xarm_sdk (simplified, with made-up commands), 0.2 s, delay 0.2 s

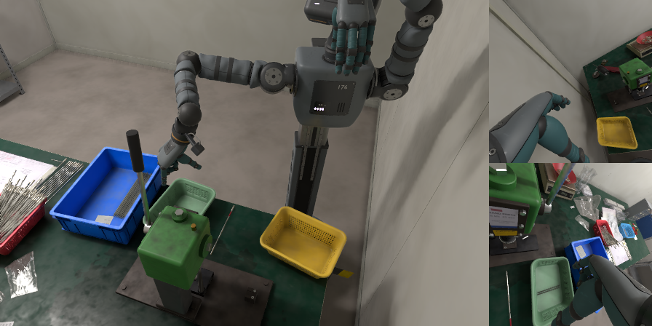R 321 -458 272, -21 19 -96, 41 -87 -26, 72, tips 15 -12 123, 15 106 124, 6 43 74, -10 40 66, -21 39 60. L 319 -56 672, 0 0 -100, -100 0 0, 96, tips 15 12 123, 21 -106 124, 4 -106 125, -13 -107 122, -28 -104 102. Camera 1028 -218 1007, -72 -5 -69, -7 100 0
right.set_servo_cartesian([321.3, -457.8, 272.1, -164.9, 6.0, 26.7])
right.set_gripper_position(636)
right.move_thumb(15.1, -12.3, 123.0)
right.move_index(15.4, 105.5, 123.8)
right.move_middle(5.7, 43.5, 74.1)
right.move_ring(-9.7, 40.3, 66.4)
right.move_little(-21.1, 38.9, 60.0)
left.set_servo_cartesian([319.3, -56.5, 671.8, 179.9, 0.1, -90.1])
left.set_gripper_position(850)
left.move_thumb(15.0, 12.0, 123.1)
left.move_index(21.1, -105.6, 124.2)
left.move_middle(4.0, -106.2, 125.3)
left.move_ring(-12.5, -106.9, 121.5)
left.move_little(-28.2, -104.4, 102.2)

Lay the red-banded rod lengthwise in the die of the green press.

right.set_servo_cartesian([324.1, -424.5, 207.9, -172.4, 6.2, 24.2])
right.set_gripper_position(634)
right.move_thumb(14.9, -12.0, 123.1)
right.move_index(15.6, 105.6, 124.2)
right.move_middle(5.7, 43.5, 74.0)
right.move_ring(-9.8, 40.3, 66.2)
right.move_little(-20.9, 39.0, 60.1)
left.set_servo_cartesian([319.5, -56.4, 671.6, 179.9, 0.0, -90.1])
